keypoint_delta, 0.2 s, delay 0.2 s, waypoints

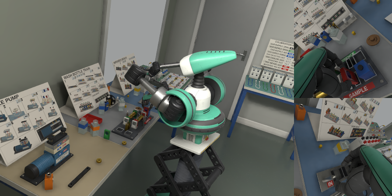R 104 719 1774, -1 100 0, -34 0 94, 24, tips 15 20 124, 15 74 125, 6 43 74, -10 40 66, -21 39 59. L 129 786 1535, 1 100 -1, 92 -1 -39, 16, tips 16 -25 124, 16 -69 125, 6 -45 62, -10 -43 56, -22 -42 51. Base. Camera 882, 7 42 91, 99 -17 0

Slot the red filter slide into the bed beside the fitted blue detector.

R500500500498499503502499495t500500500i500499500m500500500r500500499l500500500 L499502499486501508514500496t502481495i502518495m500500500r500500499l501501501 B500500500
